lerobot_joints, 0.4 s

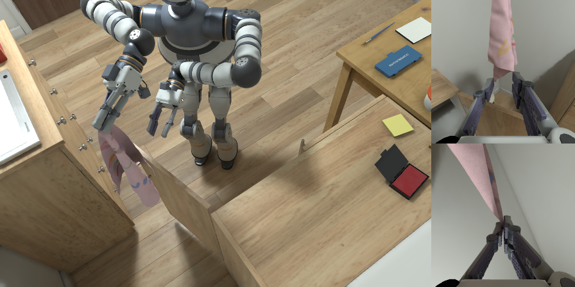R joints 155 -1 62 65 70 67 -72, 618 -27 1226, 95 -20 -24, 29 86 42, 1. L joints 121 15 70 132 18 101 114, 453 0 961, 97 -12 -21, -13 -99 -2, 36. Torso joints 410. Camera 1015 395 1866, -50 -19 -84, -20 97 -10
{"right_j1.pos": 154.7, "right_j2.pos": -1.1, "right_j3.pos": 62.4, "right_j4.pos": 65.0, "right_j5.pos": 70.5, "right_j6.pos": 67.2, "right_j7.pos": -72.5, "right_grip.pos": 1, "left_j1.pos": 120.8, "left_j2.pos": 14.7, "left_j3.pos": 70.3, "left_j4.pos": 131.9, "left_j5.pos": 18.3, "left_j6.pos": 101.3, "left_j7.pos": 113.9, "left_grip.pos": 30, "t1.pos": 410.3}

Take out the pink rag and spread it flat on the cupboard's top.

{"right_j1.pos": 154.7, "right_j2.pos": -1.1, "right_j3.pos": 62.3, "right_j4.pos": 65.1, "right_j5.pos": 70.4, "right_j6.pos": 67.2, "right_j7.pos": -72.4, "right_grip.pos": 1, "left_j1.pos": 120.8, "left_j2.pos": 14.7, "left_j3.pos": 70.3, "left_j4.pos": 131.9, "left_j5.pos": 18.3, "left_j6.pos": 101.3, "left_j7.pos": 113.9, "left_grip.pos": 30, "t1.pos": 410.3}
